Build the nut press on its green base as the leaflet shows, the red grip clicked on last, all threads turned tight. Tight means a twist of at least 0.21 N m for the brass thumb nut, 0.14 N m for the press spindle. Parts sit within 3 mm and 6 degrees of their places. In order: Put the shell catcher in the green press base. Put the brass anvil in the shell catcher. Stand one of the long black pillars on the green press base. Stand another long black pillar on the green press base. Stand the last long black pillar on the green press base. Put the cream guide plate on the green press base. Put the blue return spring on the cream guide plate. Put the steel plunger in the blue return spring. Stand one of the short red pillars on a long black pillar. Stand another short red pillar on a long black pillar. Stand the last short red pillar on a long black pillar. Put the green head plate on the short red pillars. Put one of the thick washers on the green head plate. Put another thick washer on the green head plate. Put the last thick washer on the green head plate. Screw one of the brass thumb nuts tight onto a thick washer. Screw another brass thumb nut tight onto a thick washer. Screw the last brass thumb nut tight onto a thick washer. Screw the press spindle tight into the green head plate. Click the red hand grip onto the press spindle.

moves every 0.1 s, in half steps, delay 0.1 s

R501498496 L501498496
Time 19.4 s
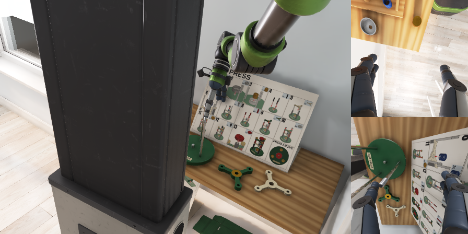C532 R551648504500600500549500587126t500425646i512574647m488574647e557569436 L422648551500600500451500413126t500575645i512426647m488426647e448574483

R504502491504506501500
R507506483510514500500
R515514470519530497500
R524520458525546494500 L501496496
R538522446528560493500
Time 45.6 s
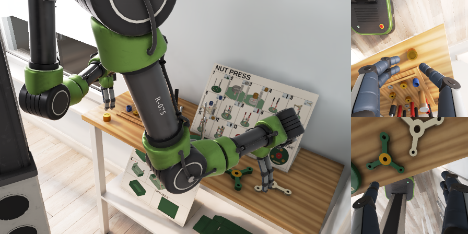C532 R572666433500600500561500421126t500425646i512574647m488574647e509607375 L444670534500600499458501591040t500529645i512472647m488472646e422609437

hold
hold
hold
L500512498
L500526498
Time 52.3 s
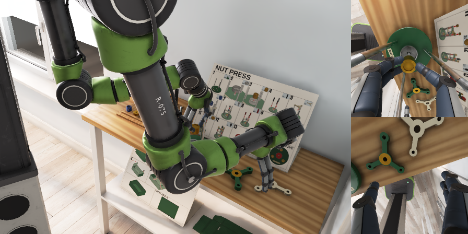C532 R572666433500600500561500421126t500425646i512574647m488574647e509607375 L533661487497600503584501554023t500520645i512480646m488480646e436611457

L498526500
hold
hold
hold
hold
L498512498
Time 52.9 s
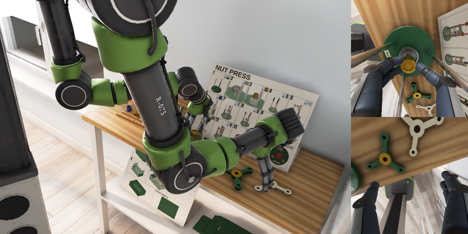C532 R572666433500600500561500421126t500425646i512574647m488574647e509607375 L533666487497600503584501554023t500520645i512480646m488480646e435611457

L498526498
L498538498
L498538500502500500500
L498534500
L498528500
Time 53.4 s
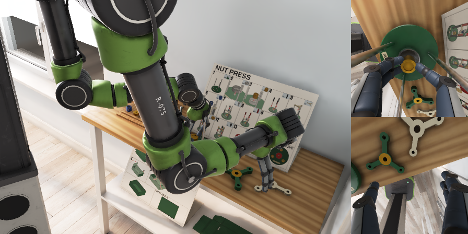C532 R572666433500600500561500421126t500425646i512574647m488574647e509607375 L533672487497600503584501554023t500520645i512480646m488480646e436611457

L498524500
L498522500
L498514500
hold
Lt500490497i500511496
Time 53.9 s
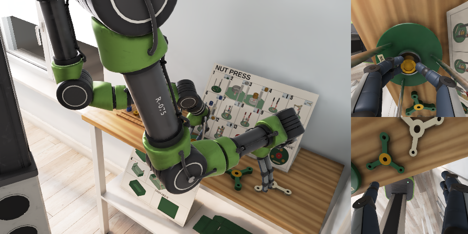C532 R572666433500600500561500421126t500425646i512574647m488574647e509607375 L533677487497600504584500554023t500520645i512480646m488480646e436611457

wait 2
L498500498t500495499i500505499m500505499
Lt500499500i500500501m500499500
Lt500501500i500498500m500498500
L498500500t500502500i500497500m500497500
hold
Lt500502500
hold
Lt500503500m500498500
hold
Li500498500m500497500
L498488500m500497501
L498468500t500503501
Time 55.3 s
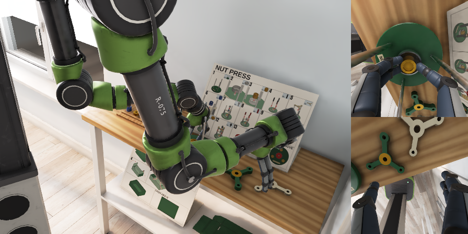C532 R572666433500600500561500421126t500425646i512574647m488574647e509607375 L533677487497600504584500554029t500523644i512477646m488476646e436611457

L500440500i500499500m500499501
L498414500i500499500m500501500
L498396500m500501500
L498386498
L498382498
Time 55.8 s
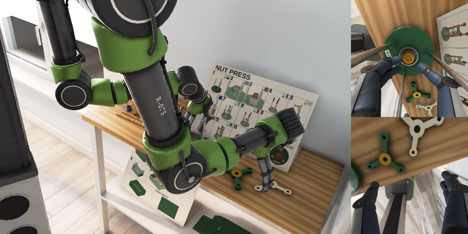C532 R572666433500600500561500421126t500425646i512574647m488574647e509607375 L533663487497600504584500554032t500525645i512476646m488476646e435611457

L498380498
L498386502
L497396506500498500500
L488416524500492500500
L474440552498482500500
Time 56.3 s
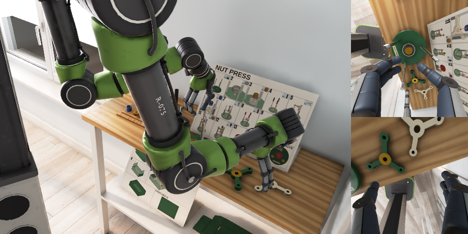C532 R572666433500600500561500421126t500425646i512574647m488574647e509607375 L533638488498600504583500555032t500525645i512475646m488476646e440611458

L461464584498472500500
L452486609498466500500
L446502622500462500500
L443512628500460500500
L442516630500460500500
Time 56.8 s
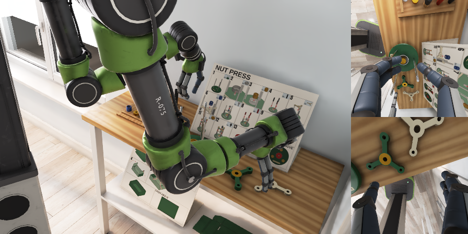C532 R572666433500600500561500421126t500425646i512574647m488574647e509607375 L525634506497600502570501571032t500525645i512475646m488476646e440611460

L443518628500460498500
L443520628500460498500
L443522628502458498500
L443524628502460500500
L443524626502460500500
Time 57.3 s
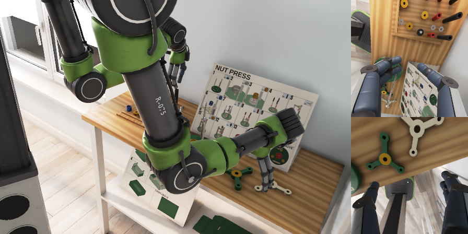C532 R572666433500600500561500421126t500425646i512574647m488574647e509607375 L513639536498600500544501590032t500525645i512475646m488476646e442610467

L445524626500460498500
L443526626500460498500
L443528626500460498500
L443530626502460498500
L445532624502460498500
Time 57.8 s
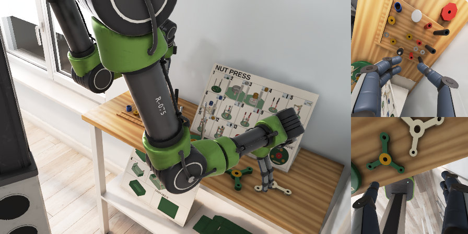C532 R572666433500600500561500421126t500425646i512574647m488574647e509607375 L502645559499600499520501598032t500525645i512475646m488476646e445608476

L445538624502460498500
L449544613502464500500
L457554596502470500500
L467554569502478500500
L481550539
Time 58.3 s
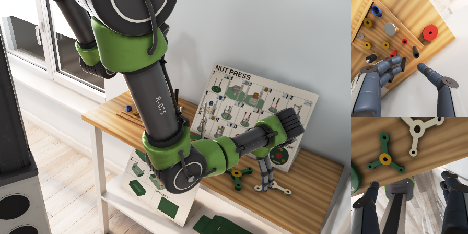C532 R572666434500600500561500421126t500425646i512574647m488574647e509607375 L491655585500600499493501600032t500525645i512475646m488476646e450602492

L491536515
L498520502502498500500
hold
hold
hold
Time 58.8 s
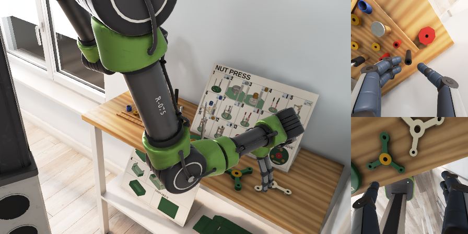C532 R572666433500600500561500421126t500425646i512574647m488574647e509607375 L491660587500600500490500600032t500525645i512475646m488476646e450601494

hold
hold
L499496496
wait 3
L501510496t500497500i500504500m500504500
L501520496t500498500i500502500m500502500
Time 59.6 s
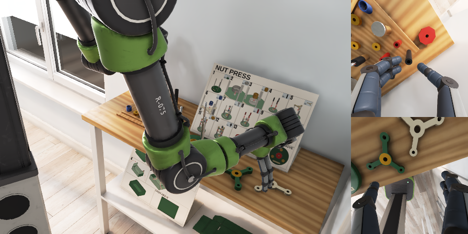C532 R572666433500600500561500421126t500425646i512574647m488574647e509607375 L491660587500600500490500600032t500525645i512475646m488476646e450601494

L501530496t500494499i500505499m500505499
L500532498t500499500i500501500m500501500
L500532498t500495499i500504499m500504499
L498532498t500500501i500501501m500500501
L498532498t500497500i500503500m500502500
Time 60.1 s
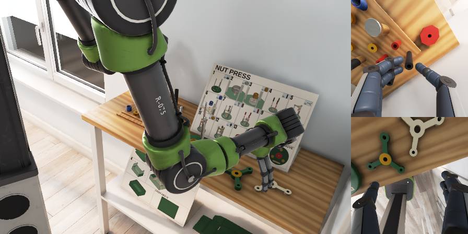C532 R572666433500600500561500421126t500425646i512574647m488574647e509607375 L491666586500600500490500600023t500520645i512480646m488480646e450601494

L498534498t500501501i500499501m500499501
L498530498t500501500
L498526498i500499500
L498516498
hold
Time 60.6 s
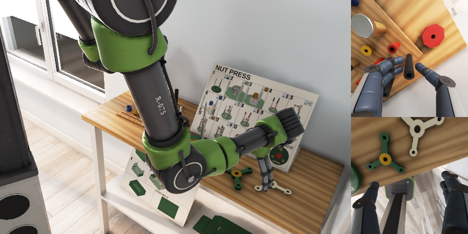C532 R572666433500600500561500421126t500425646i512574647m488574647e509607375 L491673586500600500490500600024t500521645i512480647m488480647e451600495

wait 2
Lt500497500i500504500m500505500
Lt500496500i500505500
Lt500496500m500506500
Lt500496500i500505500m500506500
Lt500496500i500505500m500506500
